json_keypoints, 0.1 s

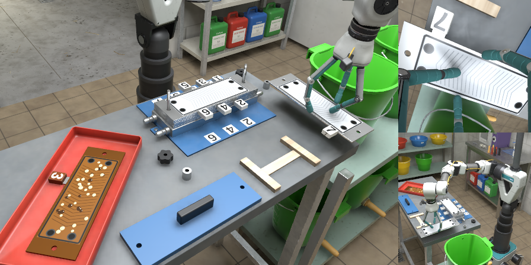R 722 -50 74, -9 3 -100, -96 28 9, 59, tips 0 -14 194, 46 11 199, -46 12 199. Base. Camera 987 -840 587, -51 58 -63, 72 69 7
{"arm": {"points": [731.9, -52.6, 193.5, 759.5, -60.7, 70.4, 683.5, -38.5, 77.6], "thumb": [0.0, -13.9, 193.8], "index": [45.8, 11.1, 199.0], "middle": [-45.9, 11.6, 199.0]}, "base": [0.0, 0.0, 0.000]}

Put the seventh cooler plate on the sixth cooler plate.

{"arm": {"points": [707.9, -70.4, 232.7, 727.7, -79.4, 110.4, 668.7, -54.8, 115.8], "thumb": [0.0, -13.3, 193.1], "index": [7.2, 4.1, 191.5], "middle": [-7.7, 4.7, 191.6]}}
